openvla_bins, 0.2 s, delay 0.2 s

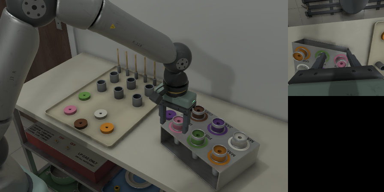R 89 84 909, 2 82 57, -81 -32 49, 66. Base. Camera 735, -2 -82 -57

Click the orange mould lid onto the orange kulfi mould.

97 127 151 128 128 128 153 128 128 128
